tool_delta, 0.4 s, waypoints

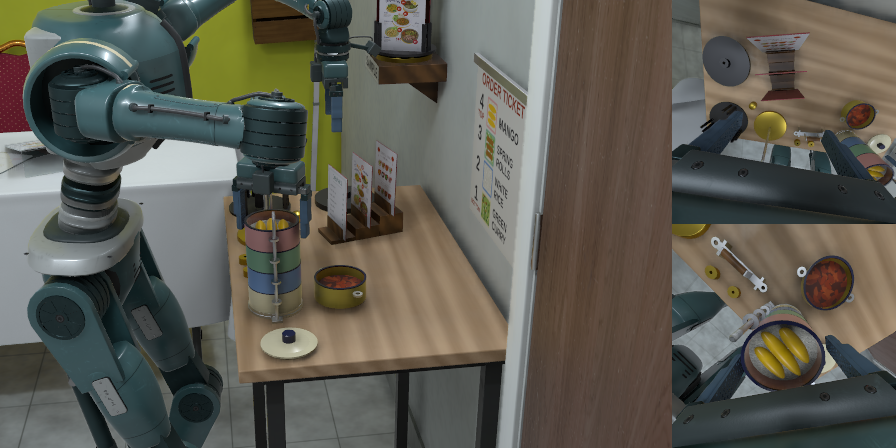R -115 651 1459, 0 100 1, 95 0 -32, 110. L -8 545 1760, 0 100 0, 11 0 -99, 110. Base. Camera 812, 0 41 91, 100 1 0

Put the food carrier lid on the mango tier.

R499500472500500500500 L500500500 B500500500
